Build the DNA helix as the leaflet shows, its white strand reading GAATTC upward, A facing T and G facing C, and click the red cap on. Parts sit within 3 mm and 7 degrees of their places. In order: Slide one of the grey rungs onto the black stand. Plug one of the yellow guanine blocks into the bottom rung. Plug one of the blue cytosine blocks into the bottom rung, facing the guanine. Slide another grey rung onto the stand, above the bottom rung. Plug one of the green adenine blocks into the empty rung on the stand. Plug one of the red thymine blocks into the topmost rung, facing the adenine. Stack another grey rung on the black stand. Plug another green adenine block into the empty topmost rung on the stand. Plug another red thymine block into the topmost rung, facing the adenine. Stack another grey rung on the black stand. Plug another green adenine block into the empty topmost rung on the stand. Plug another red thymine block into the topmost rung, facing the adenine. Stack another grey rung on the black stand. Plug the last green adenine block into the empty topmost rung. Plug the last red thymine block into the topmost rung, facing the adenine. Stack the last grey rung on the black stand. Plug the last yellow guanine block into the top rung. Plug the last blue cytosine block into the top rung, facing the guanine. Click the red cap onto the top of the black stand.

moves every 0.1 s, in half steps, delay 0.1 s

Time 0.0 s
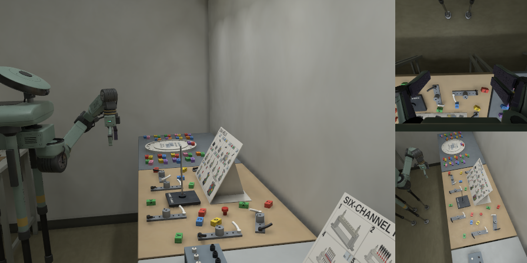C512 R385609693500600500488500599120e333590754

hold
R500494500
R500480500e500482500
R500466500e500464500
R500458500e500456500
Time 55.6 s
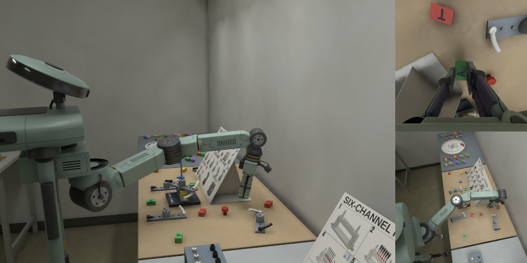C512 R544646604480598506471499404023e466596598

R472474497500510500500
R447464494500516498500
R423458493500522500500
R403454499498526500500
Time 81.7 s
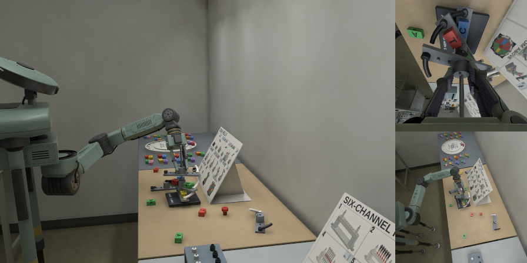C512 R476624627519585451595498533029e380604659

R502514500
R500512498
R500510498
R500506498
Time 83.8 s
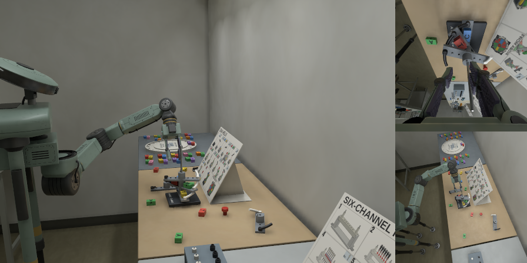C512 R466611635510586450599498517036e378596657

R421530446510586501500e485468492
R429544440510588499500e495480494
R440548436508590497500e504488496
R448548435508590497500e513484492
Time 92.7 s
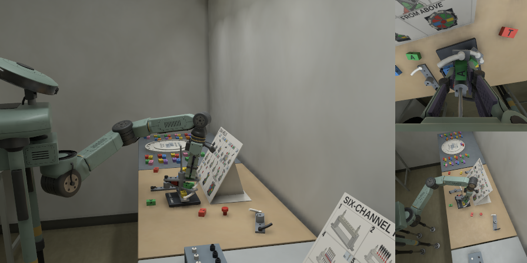C512 R487630624478597502490500401023e413586640

hold
R500500500500498500512
hold
R500500500500500500500
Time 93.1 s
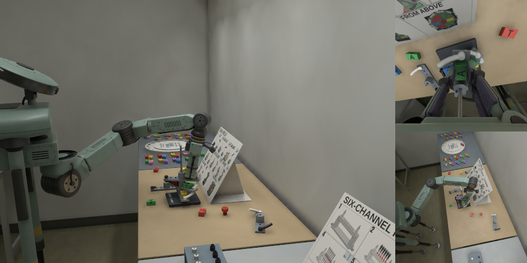C512 R487630624478598502491500400026e413586640

hold
hold
hold
R500490500
R500470500
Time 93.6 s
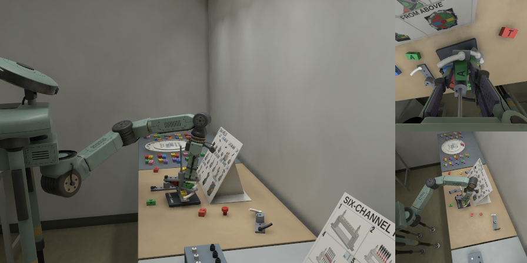C512 R487630624478597502490500400035e413586640

R505454489500508498500
R513448472499524492500
R523462451497544488500
R531480432494564485500
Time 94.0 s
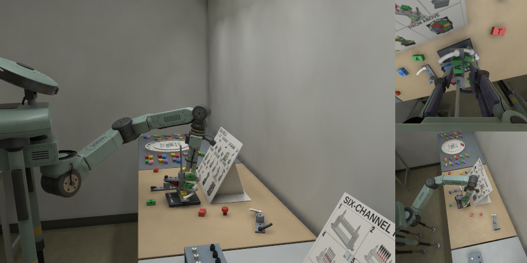C512 R489620620482598504478500402035e414582637

R532504426492576485500
R530524428493584489500
R525540435495586493500
R520550443500586498500
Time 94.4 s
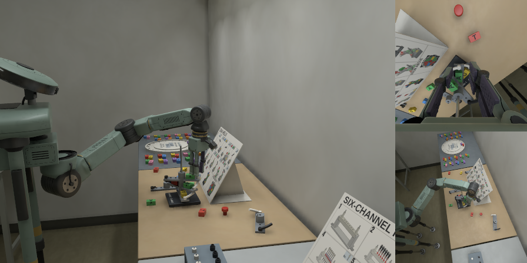C512 R495622605494600506429500430035e418584635

R512554446504588502500
R506554449509586505500
R503552451512580503500
R501550456514574500500
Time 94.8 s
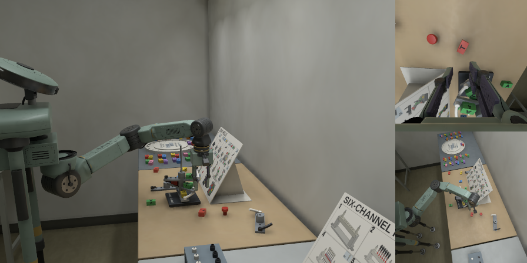C512 R498634594498599513401500487035e423590633

R500544468512556499500
R500540478508538499500
R499526488502520500500
R500512496
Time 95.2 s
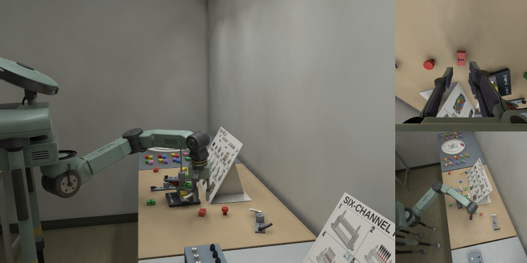C512 R498643587505598520403500524035e426593632

R500502500500500500500
hold
hold
R500518500
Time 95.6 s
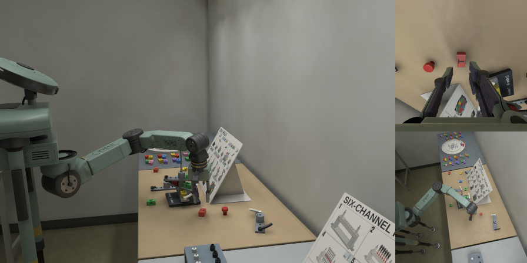C512 R498644587505598520403500525035e426594632

R500538500
R500546500
R500540500
R498534500
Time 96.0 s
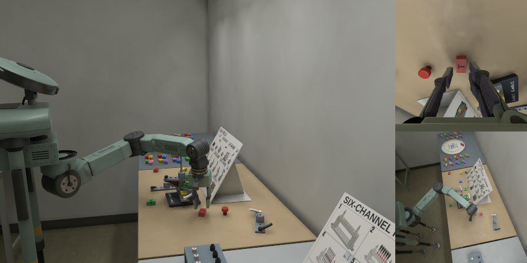C512 R498651587505598520403500525035e426597633

R500526500
R500518500
R500512500
hold
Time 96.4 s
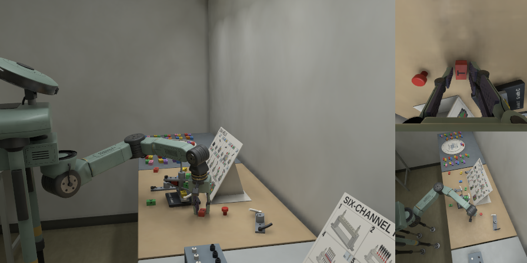C512 R498656587505598520403500525035e426600634

hold
R500500500500500500465
hold
hold
hold
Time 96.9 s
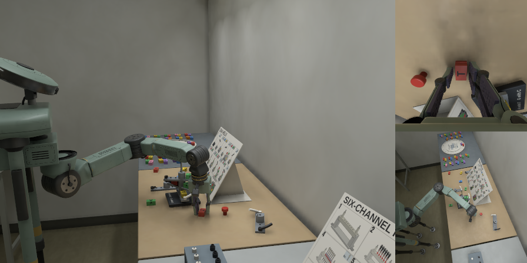C512 R498657587505598520403500525032e426600634

hold
hold
hold
hold
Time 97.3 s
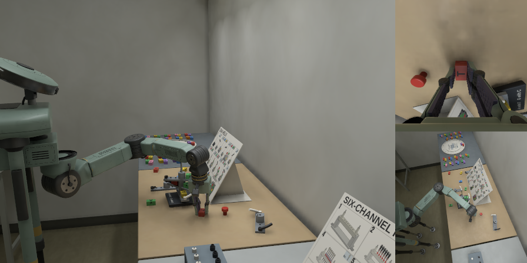C512 R498657587505598520403500525024e426600634

R500496500
R500482500
R500466500
R500452500
